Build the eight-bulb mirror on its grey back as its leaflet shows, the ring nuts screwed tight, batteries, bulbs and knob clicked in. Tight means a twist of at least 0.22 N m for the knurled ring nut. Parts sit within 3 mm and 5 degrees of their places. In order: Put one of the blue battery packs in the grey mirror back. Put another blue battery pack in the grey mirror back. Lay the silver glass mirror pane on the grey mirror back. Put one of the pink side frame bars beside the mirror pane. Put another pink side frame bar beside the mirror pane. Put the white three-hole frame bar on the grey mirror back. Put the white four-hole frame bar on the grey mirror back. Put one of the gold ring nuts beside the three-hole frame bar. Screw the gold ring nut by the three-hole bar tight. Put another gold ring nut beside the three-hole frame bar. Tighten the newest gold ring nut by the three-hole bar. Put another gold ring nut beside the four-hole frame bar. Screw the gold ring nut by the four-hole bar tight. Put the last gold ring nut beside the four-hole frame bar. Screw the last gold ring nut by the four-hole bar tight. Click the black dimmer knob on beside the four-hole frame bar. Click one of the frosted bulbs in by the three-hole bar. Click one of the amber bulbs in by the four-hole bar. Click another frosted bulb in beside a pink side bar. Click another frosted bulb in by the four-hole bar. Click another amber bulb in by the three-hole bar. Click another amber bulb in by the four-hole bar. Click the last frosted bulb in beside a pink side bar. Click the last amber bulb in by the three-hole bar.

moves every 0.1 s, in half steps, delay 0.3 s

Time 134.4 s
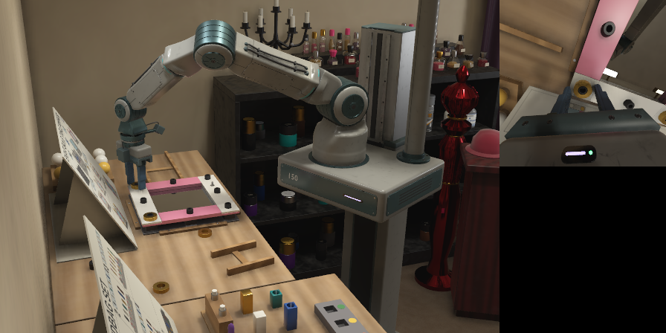C522 R419682664500600500578500437045e479572627

R502500501500370500500
R500500500500372500500
R502500501500372500500
R500500500498372499500
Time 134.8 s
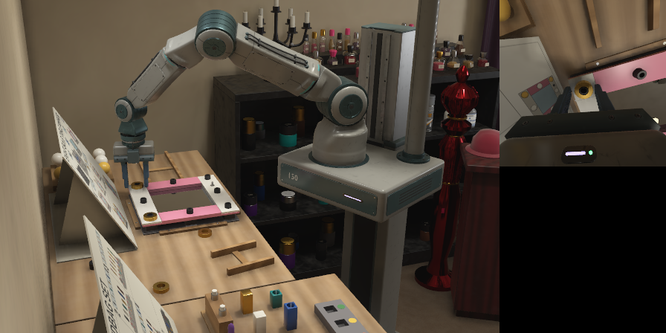C522 R419682663500600500597500523045e480568634

R500500500498372499500
R500500500500372500500
R500500500500370500500
R502498501500370500500
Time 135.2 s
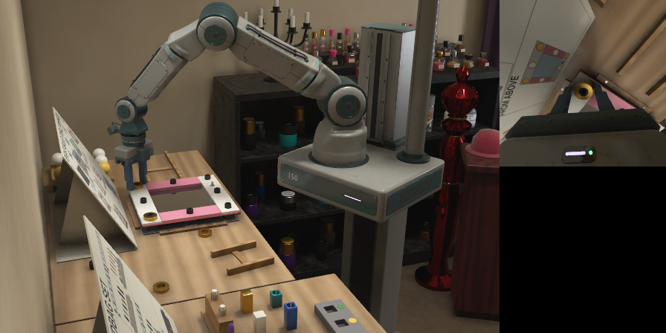C522 R419682664500600500543500590045e480564644

R500500500500372500500
R500500500500372500500
R500500500500372500500
R502500501500372500500
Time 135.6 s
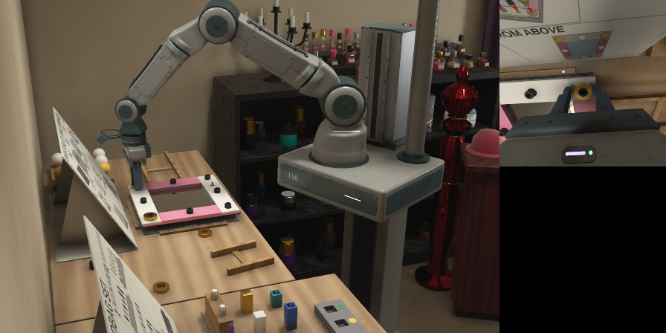C522 R419682664500600500456501590045e481562654

R502500501498372499500
R501502498498372499500
R500500500500372500500
R502500501500372500500
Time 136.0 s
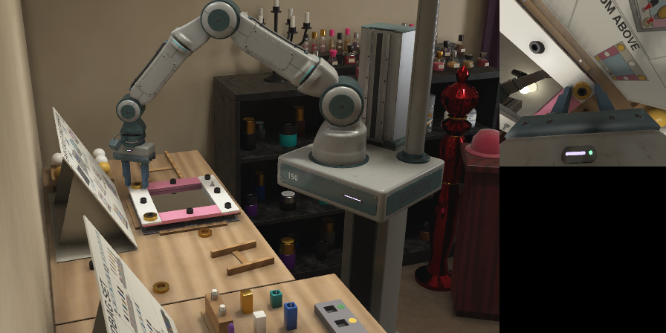C522 R419682664500600500402500521045e482562663

R500500500500380500500
R500500500500422500500
R500500500500468500500
R501500498500494500500
